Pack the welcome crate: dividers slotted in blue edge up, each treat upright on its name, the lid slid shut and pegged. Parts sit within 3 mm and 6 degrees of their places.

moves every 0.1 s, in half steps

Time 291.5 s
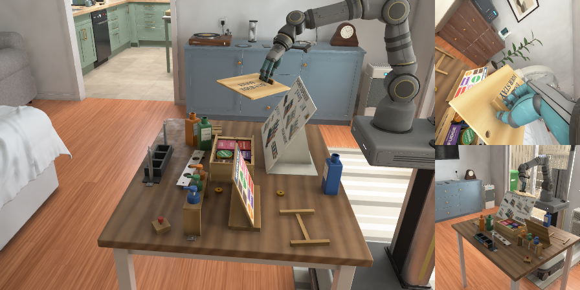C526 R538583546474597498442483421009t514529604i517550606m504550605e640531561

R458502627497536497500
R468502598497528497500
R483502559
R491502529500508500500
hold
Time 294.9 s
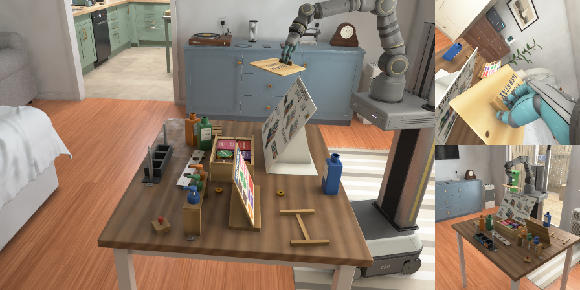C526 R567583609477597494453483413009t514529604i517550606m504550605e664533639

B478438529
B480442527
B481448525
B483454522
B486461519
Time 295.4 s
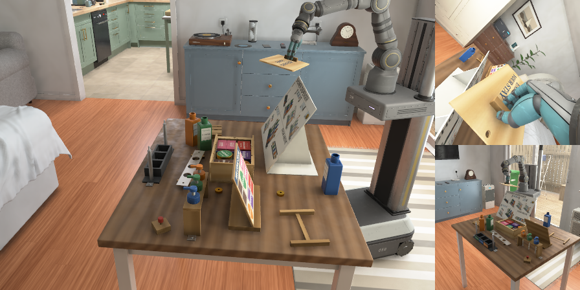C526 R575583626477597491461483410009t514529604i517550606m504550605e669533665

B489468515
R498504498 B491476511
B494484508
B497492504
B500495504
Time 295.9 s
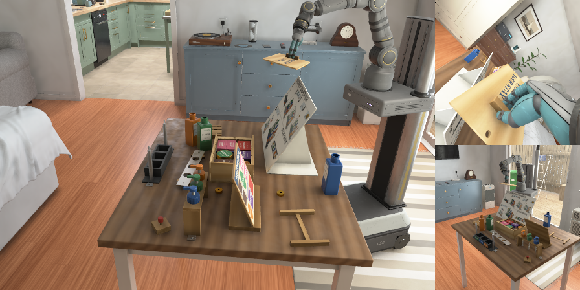C526 R577583631478597491464483408009t514529604i517550606m504550605e670533676

B503493509
B506487518
B508480527
B511473536
B514466545
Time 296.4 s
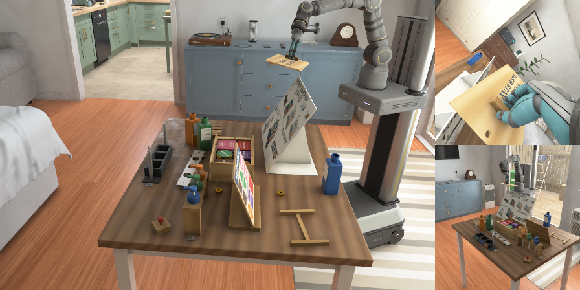C526 R576583627479597489472483405009t514529604i517550606m504550605e665533679

B517461553
B520456560
B522452566
B524447571
B526444576
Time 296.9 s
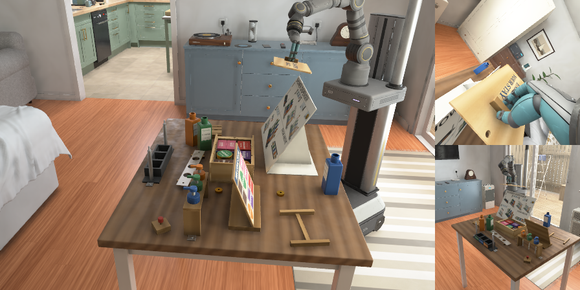C526 R573583617482597484494483402009t514529604i517550606m504550605e649533687

B528441581
B529439584
B530437586
B531436587
R530490501499500502500 B531436588
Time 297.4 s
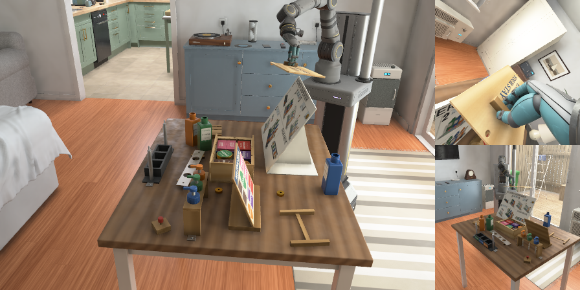C526 R572584602488597480524483404009t514529604i517551606m504550605e627532694

B530438587
R506500503 B530439585
B529440582
B527442579
B525445574
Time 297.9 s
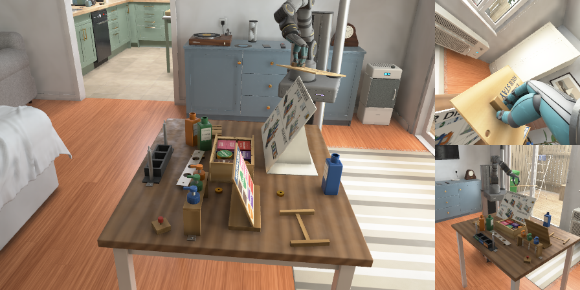C526 R576583591495597476550482415009t514529604i517551606m504550605e602532692

B524450569
B521455563
B518459556
B515464548
B513470540
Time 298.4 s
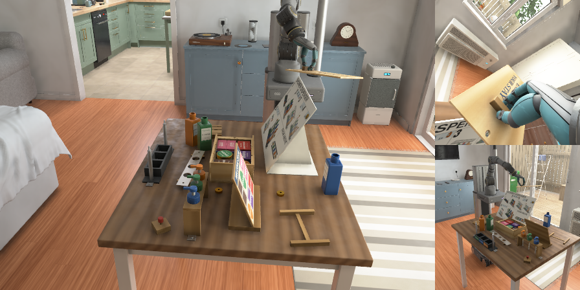C526 R583583581499597476567483427009t514529604i517551606m504550605e586533685

B510477532
B507483523
B504490514
hold
hold
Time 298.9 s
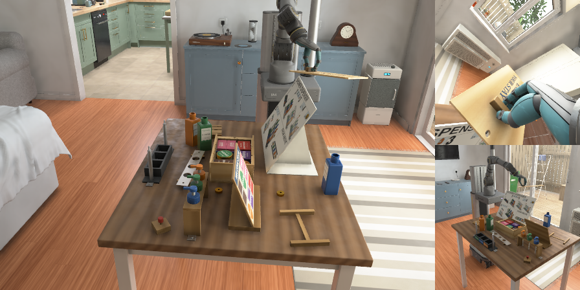C526 R585583579501597476571483432009t514529604i517551606m504550605e581532683

hold
hold
hold
hold
hold
R480500517496508501500
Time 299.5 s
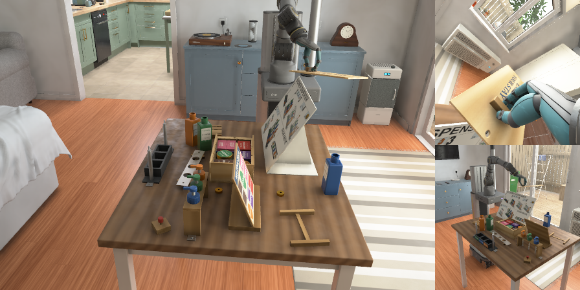C526 R585583579501597476571482431009t514529604i517551606m504550605e581533683

R454500538494518499500
R417500564492530500500
R394502582491538498500
R377502594491542498500
R370502598493544496500
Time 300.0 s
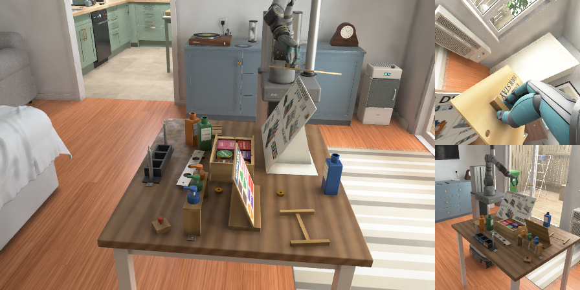C526 R566583593495595470554477419009t514529604i517551606m504550605e582528697

R368502598497546495500
R368502598502546493500
R369502596509546494500
R372502593515546492500
R381508585521542493500
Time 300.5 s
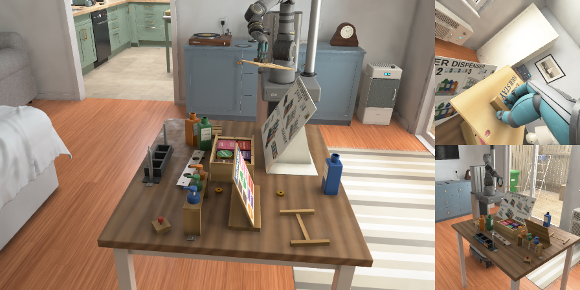C526 R538583614491597475524478405009t514529604i517551606m504550605e585528709

R391518576525540492500
R405540567525534494500
R419566557523530494500
R441592543518522498500
R460610528512516499500
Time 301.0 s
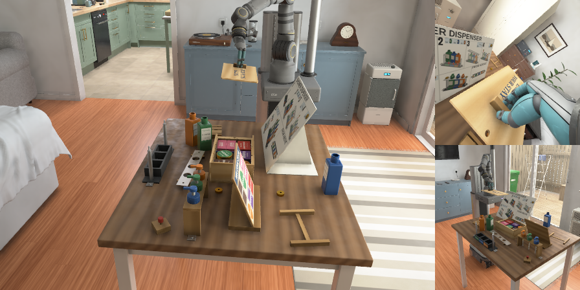C526 R520594627492599492502492400009t514529604i517551606m504550605e583528706

R479612515
R493608506
R500600502502502500500
R504596499
R504594499
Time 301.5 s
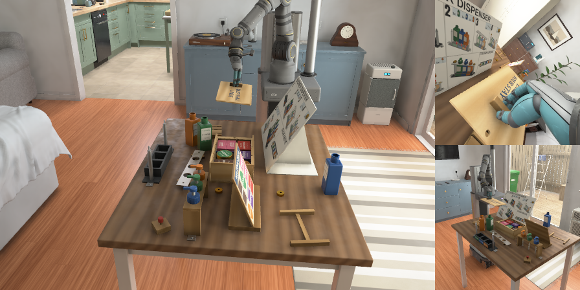C526 R518616629492600495499495400009t514529604i517551606m504550605e577529699

R506592499
R506592499
R504592499
R503592497
R503590497
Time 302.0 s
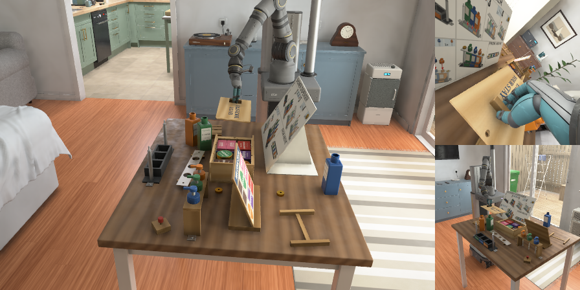C526 R518634629492600495499495400009t514529604i517551606m504550605e569532690

R506584499
R504574499
R504550499
hold
hold
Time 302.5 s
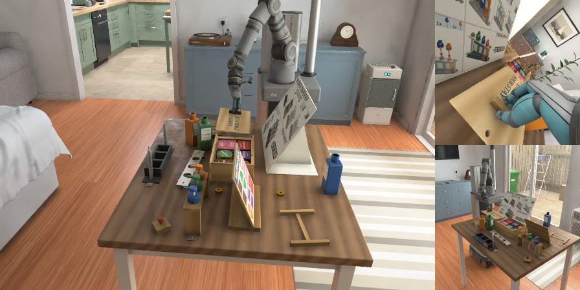C526 R518646629492600495499495400009t514529604i517551606m504550605e562537683

hold
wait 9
R507502496
hold
hold
hold
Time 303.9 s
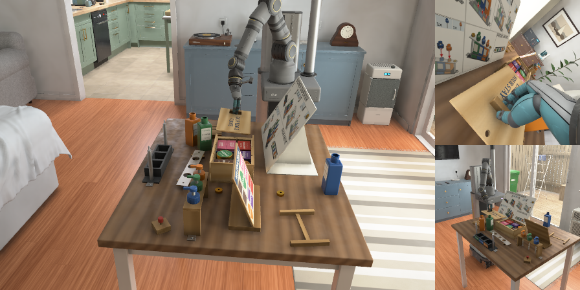C526 R518646628492600495499495400009t514529604i517551606m504550605e562537683

hold
R510502508498500500500
R516502517
R516502517
R513502509498498500500
hold
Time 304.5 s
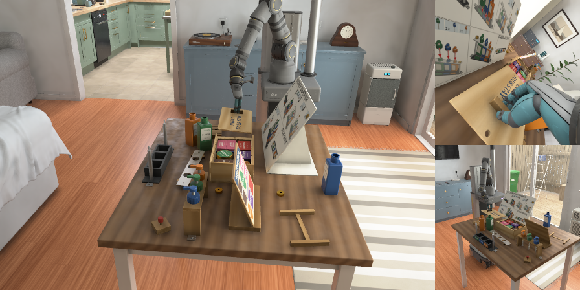C526 R520645631492600495499494400009t514529604i517551606m504550605e562536685

hold
hold
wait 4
R503502497
R502504491
R501506487
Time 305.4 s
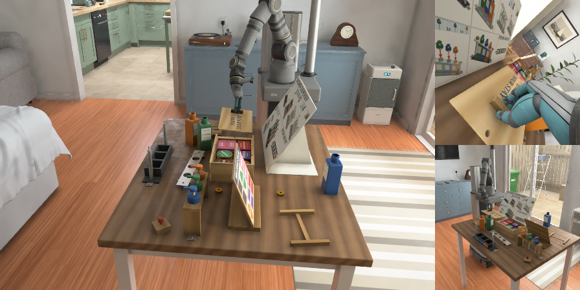C526 R520646630492600494500494400009t514529604i517551606m504550605e562536685

R501508485
R501508485
R502506485
R502504483
R502504483
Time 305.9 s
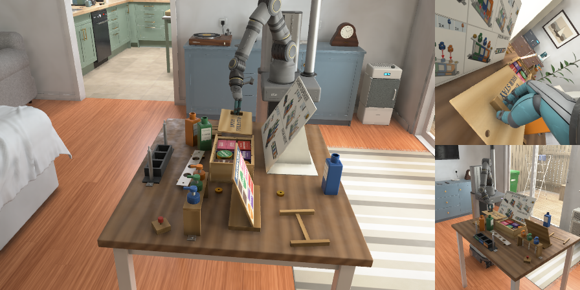C526 R519646627492600494500494400009t514529604i517551606m504550605e561537683

R502504483
R502506483
R504504483
R506504484
R509504485
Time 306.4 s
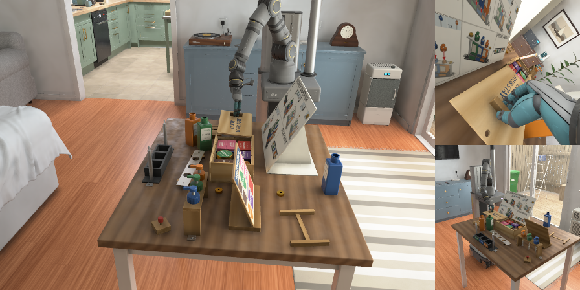C526 R519647624492600494500494400009t514529604i517551606m504550605e561538681

R512506489500500498500
R513508493499502496500
R511510495501502494500
R508514498500502490500
R503516497502500489500
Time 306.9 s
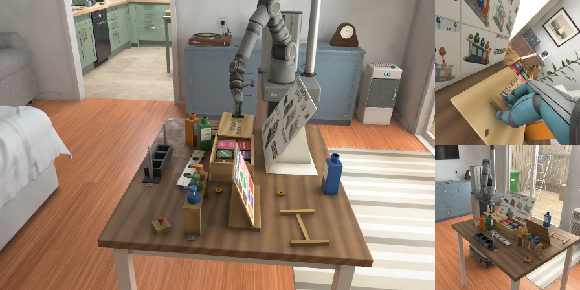C526 R521648623497600495499495400008t515529604i517551606m504550605e560539680

R499516496500500490500
R498512492500500492500
R497508488
R499506486
R501506485500500500500
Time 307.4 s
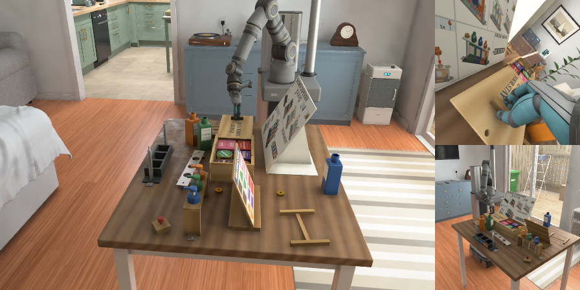C526 R520650622501600495499495400008t515529604i517551606m504550605e558541678

R502504483
R502502483
R502502483
R502502485
R502504485
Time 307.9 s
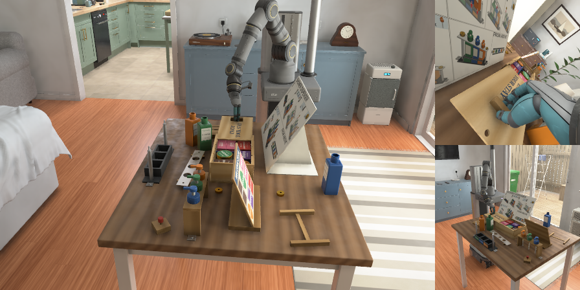C526 R519650618501600495499495400008t515529604i517551606m504550605e557542677

R503504487
hold
R502502493
hold
hold
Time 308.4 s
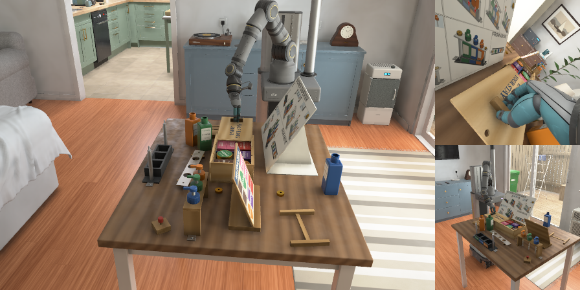C526 R519651617501600495499495400008t515529604i517551606m504550605e557543676

hold
R503502489
R503502477
R502504465
R501504461
R500504457
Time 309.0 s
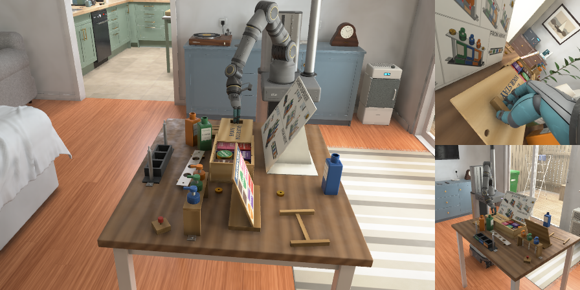C526 R519651612501600495499495400008t515529604i517551606m504550605e557544674

R499502453
R501504444498500500500
R499502438
R498504435
R498502435
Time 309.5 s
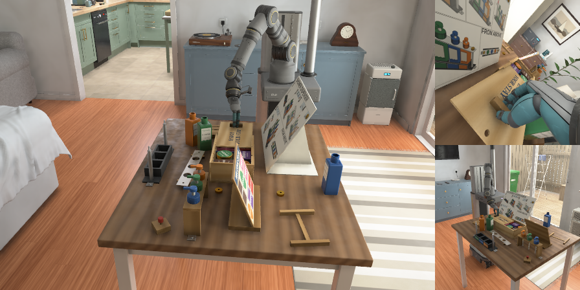C526 R518651601501600495499495400008t515529604i517551606m504550605e557549668

R498502441
R501502452
R501502471
R502500485
hold
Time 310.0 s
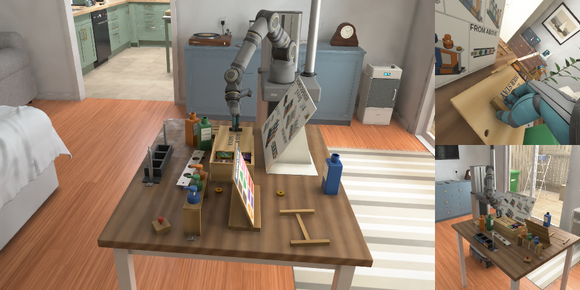C526 R517651592501600495499495400008t515529604i517551606m504550605e557553664

hold
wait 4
R505502503
hold
hold
hold
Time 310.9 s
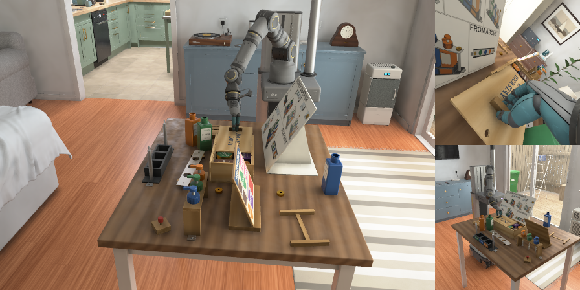C526 R517651593501600495499495400008t515529604i517551606m504550605e557553664

hold
R503500487504508501500t501509497i500494498m500497499
R504498472511514502500t500501500i500499500m500499500
R502498456511514502500t500499500i500501500m500501500
R501498444507510502500t500499500i500502500m500502500
R498500435t500499500i500503500m500503500
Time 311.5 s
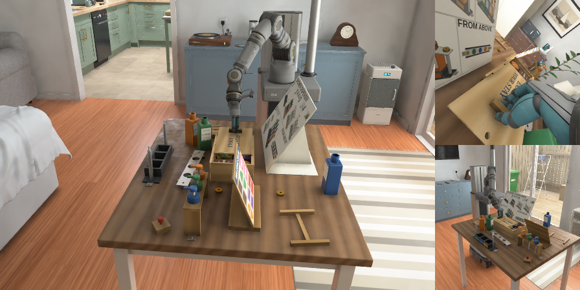C526 R517651587500600500493500400013t514527605i517552606m504552605e561555660

R499500428t500498500i500503500m500503500
R498502426t500492500i500508500m500508500
R498502426t499490500
R499502430500500500500
R499502438t499495499
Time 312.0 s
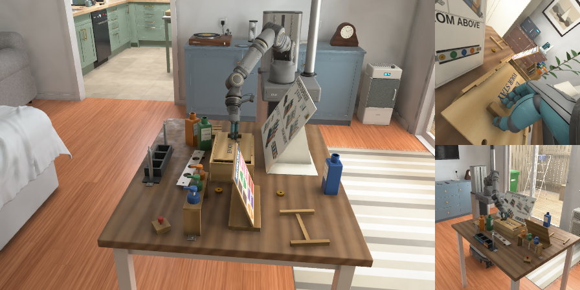C526 R515650572500600500492500400031t513517605i517560606m504560605e562566652

R501502452t499498499m499501500
R502502467
R504500476t499501500
R503500481t500502500
Rt500503501
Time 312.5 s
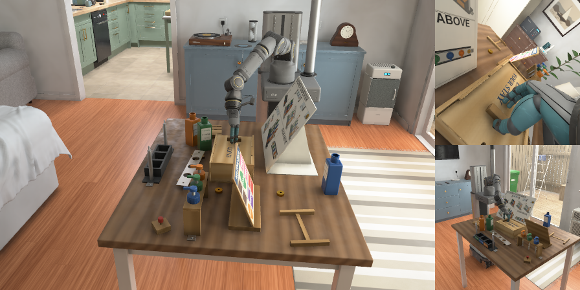C526 R515650564500600500492500400034t512514604i517561606m503561606e562574649

Rt500504500
Rt500507500
hold
Rt500509499
Rt500510499
R504494501t501511499
R505476503t501512499
R504456507t501513499
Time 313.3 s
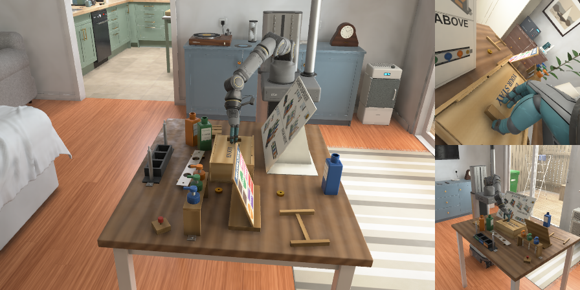C526 R515649564500600500492500400034t513514605i517561606m503561606e562575649

R504436509t500512498
R505434513t500507499
R505440513t500497500
R505458511t500494501
Rt500494501
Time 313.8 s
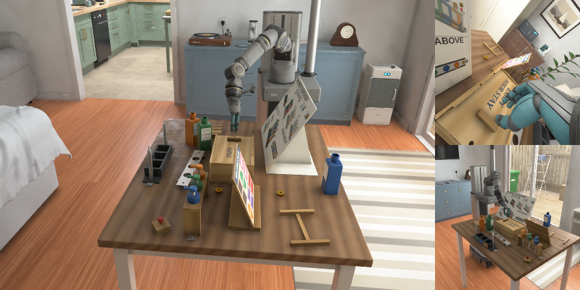C526 R515637565500600500492500400026t513522604i517561606m503561606e564567651

hold
hold
hold
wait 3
R496478507500508500500t500495500i500504500m500504500
R485458514500518500500t500490500i500510500m500510500
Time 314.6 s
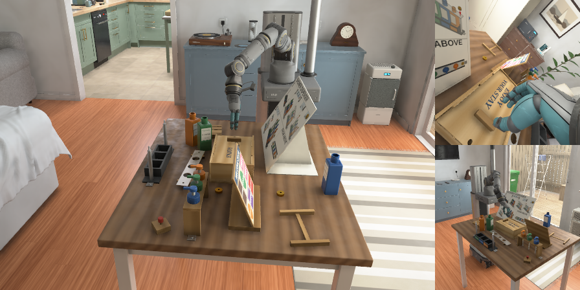C526 R514635566500600500490500401034t513516605i517563606m503563606e564566651

R467450525500538500500t500485500i500514500m500515500
R453462534500554500500t500483500i500517500m500517500
R442480541500566500500t500486500i500513500m500513500
R437492544500570502500i500507499e510510491
R435498545500570502500e509522485
